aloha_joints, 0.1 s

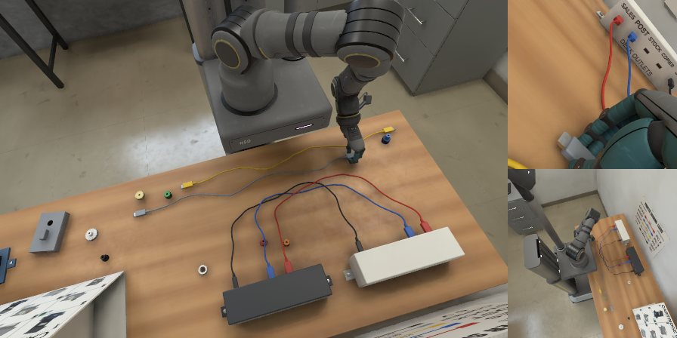R joints -41 65 34 128 65 -68 -10, 202 269 13, 0 0 -100, 100 0 0, 12, tips 13 26 105, 18 50 106, 4 51 105. Torso joints 583. Base. Camera 586 -76 769, -49 5 -87, 25 97 -8
[-0.713, 1.134, 0.598, 2.226, 1.142, -1.183, -0.173, 0.15, 0.013, 0.026, 0.105, 0.018, 0.050, 0.106, 0.004, 0.051, 0.105, 0.583, 0.000, 0.000, 0.000]

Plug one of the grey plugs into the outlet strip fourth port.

[-0.655, 1.015, 0.671, 2.281, 1.262, -1.176, -0.213, 0.00, 0.014, 0.046, 0.098, 0.017, 0.037, 0.101, 0.004, 0.045, 0.103, 0.583, 0.000, 0.000, 0.000]
